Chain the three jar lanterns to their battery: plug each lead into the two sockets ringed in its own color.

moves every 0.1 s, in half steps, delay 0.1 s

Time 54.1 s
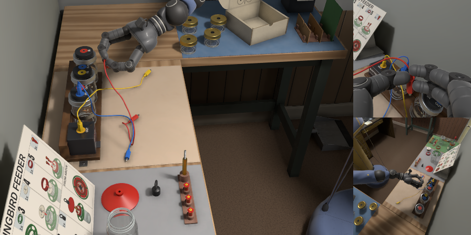C542 R454688515419530450443473577000t500485659i515503659m485511660e584627645

R441524481452510509500
R458524486469506508500
R474518493484504505500
R485514495
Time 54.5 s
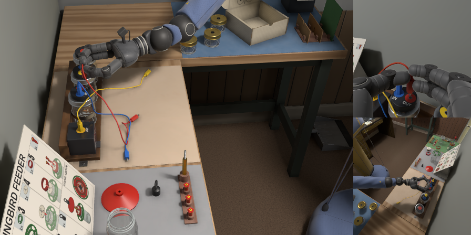C542 R440692511414506449449502586000t500485659i515503659m485511660e582644632

R493506497498500501500
R499502498498500501500
hold
hold
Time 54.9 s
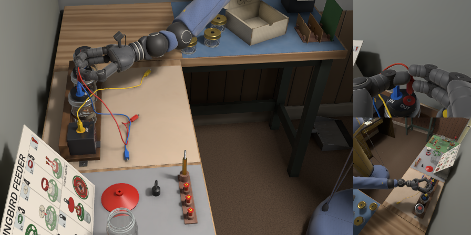C542 R438694511414504450450504586000t500485659i515503659m485511660e581647629

hold
hold
R503498498502500499500
R502500496505500497500
R501504497507502496500
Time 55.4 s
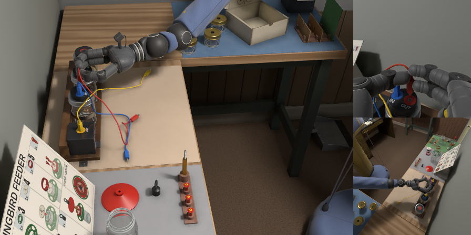C542 R438695511414504450450504586000t500485659i515503659m485511660e581647628

R501504497507502496500
R502506496505500497500
R502506496
R503508498
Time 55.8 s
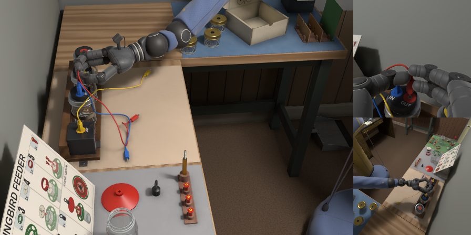C542 R437696510413508451451502587000t500485659i515503659m485511660e581646628

R503508501
R503508501
R504510500
R504512500503500501500
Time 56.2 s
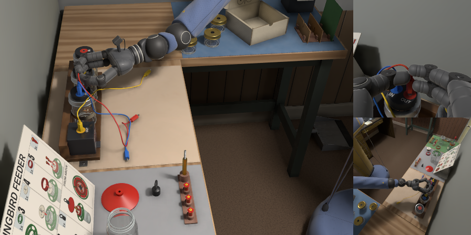C542 R437698510414509451451502587000t500485659i515503659m485511660e581648628

R504514500e496504490
R504516500e496504490
R504520500
R504518500
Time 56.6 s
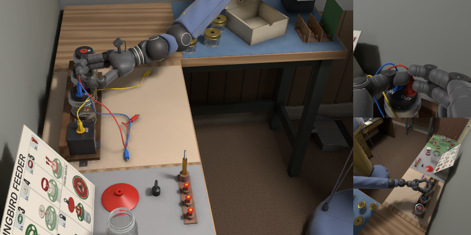C542 R437700510413509451451501587000t500485659i515503659m485512660e580648627

R507520500503500501500
R507524500
R507528500
R502496499
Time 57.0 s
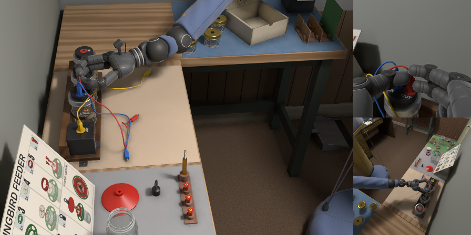C542 R437701510413508451451500587000t500485659i515503660m485512660e580649626

hold
R503498501
hold
hold
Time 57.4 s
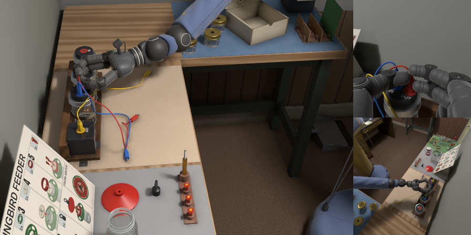C542 R437700510413509451451500587000t500485659i515503660m485512660e580648627

hold
R506498501t500506497i500498498m500495498
R508496502t500500498i500506500m500501499
Rt500493501i500513500m500508500
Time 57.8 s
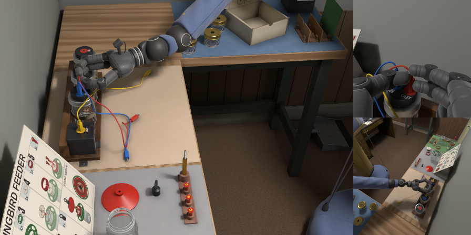C542 R437700510413509451451500587000t500485659i515503660m485512660e581648627

R509496504t500490502i500518501m500510500
R516494506501500502500t500492500i500514501m500509500
R526490507m500505500
R540484510502498499500
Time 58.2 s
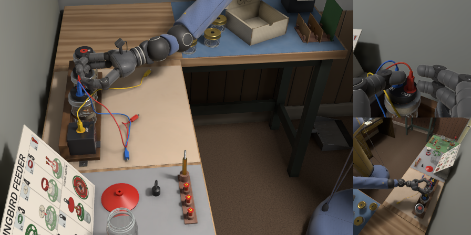C542 R439700511413509451451500587021t500477660i515519660m485521660e581648629

R550480516505498497500e514470541
R561474530515498490500e517444560
R568472540524498482500e521422574
R567470557534494476500e524402582
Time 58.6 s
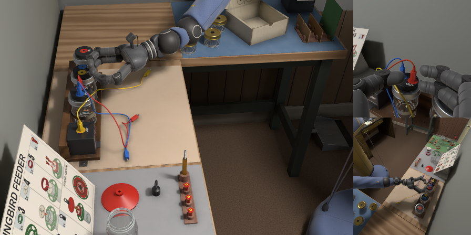C542 R449698515414514451450497586024t500476658i515522660m485523660e585641638

R563476566543490468500e521392574
R555486576547488463500
R548494579547488463500
R542506582548486460500
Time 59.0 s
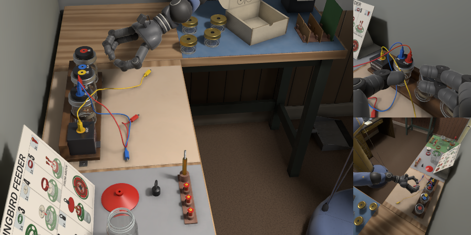C542 R462694528422544455444484581024t500476658i515522660m485523660e590620654

R541514583549482457500
R540522586548480456500
R540536586547478451500
R538548587550476447500e441494440
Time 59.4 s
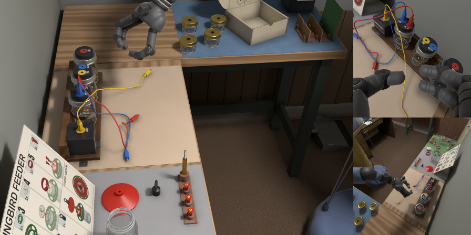C542 R471699546444576467429476566024t500476658i515522660m485523660e590610656

R533562578548474446500e427506418
R528570567542474447500e418516400
R524582553535478454500e423526397
R518582540527482464500
